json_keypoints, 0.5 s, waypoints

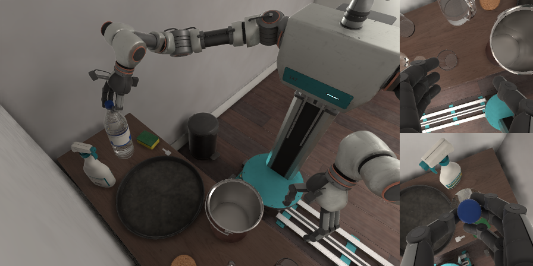R 703 -487 335, 44 -20 -88, -33 -94 5, 19, tips 0 -14 143, 23 15 146, 0 22 147, -23 1 140. L 589 193 299, 40 -6 -92, -38 -92 -10, 79, tips 0 50 145, 23 -47 147, 0 -47 147, -23 -47 147. Camera 919 134 895, -47 -43 -77, -68 73 0
{"right": {"points": [650.5, -462.8, 440.2, 709.6, -468.4, 334.1, 696.9, -504.8, 336.0], "thumb": [0.0, -13.9, 142.8], "index": [23.0, 14.7, 145.8], "middle": [0.0, 22.4, 147.1], "ring": [-23.0, 1.1, 140.2]}, "left": {"points": [541.6, 200.2, 408.8, 570.4, 147.0, 293.9, 607.7, 238.3, 303.8], "thumb": [0.0, 49.6, 144.8], "index": [23.0, -47.2, 146.9], "middle": [0.0, -47.2, 146.9], "ring": [-23.0, -47.2, 146.9]}}

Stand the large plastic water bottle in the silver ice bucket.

{"right": {"points": [590.8, -338.6, 555.3, 649.2, -337.2, 449.8, 647.2, -360.9, 451.1], "thumb": [0.0, 10.0, 130.9], "index": [23.0, -2.3, 137.8], "middle": [0.0, -6.7, 135.1], "ring": [-23.0, 0.9, 140.2]}, "left": {"points": [539.5, 201.9, 409.5, 568.5, 148.4, 294.8, 605.9, 240.0, 304.6], "thumb": [0.0, 49.8, 144.8], "index": [23.0, -47.5, 146.9], "middle": [0.0, -47.5, 146.9], "ring": [-23.0, -47.5, 146.9]}}
